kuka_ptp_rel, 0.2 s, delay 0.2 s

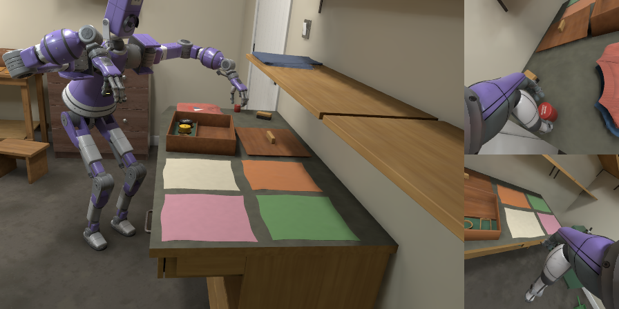R joints 126 71 -66 115 77 -87 42, 515 -293 223, 0 0 -100, 100 0 0, 96, tips 15 -12 123, 21 106 124, 4 106 125, -13 107 122. L joints 103 103 -80 91 104 -43 -16, 425 577 52, 0 0 -100, -100 -1 0, 56, tips 15 -12 125, 23 -83 125, 6 -82 125, -10 -40 66. Torso joints 315. Base. Camera 1690 -1075 585, -56 73 -38, 77 64 9

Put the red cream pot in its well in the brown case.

L: PTP_REL {A1 -0.34, A2 -0.14, A3 -0.61, A4 -0.05, A5 0.22, A6 0.93, A7 -0.23}
L: GRIP(56.8)
L: SET_middle({middle_x -0.2, middle_y -1.3, middle_z -0.2})
